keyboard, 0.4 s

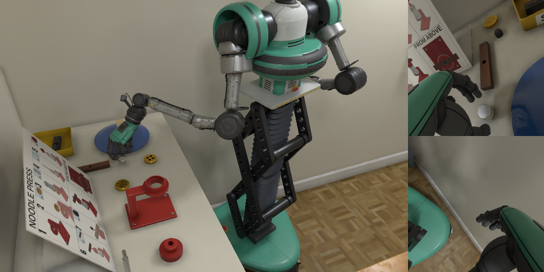R 358 890 1416, 27 91 -32, -59 42 69, 96, tips 15 -12 123, 21 106 124, 4 106 125, -13 107 122, -28 104 102. L -300 783 981, 1 100 1, 73 -1 68, 45, tips 15 -17 124, 24 -76 125, 7 -77 125, -10 -40 66, -22 -40 59. Base. Camera 1711, 1 58 81, 100 -1 0

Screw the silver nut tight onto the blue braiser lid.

L> f22 s2 x26 thumb 0 -6 0 index 0 8 0 middle -1 8 0
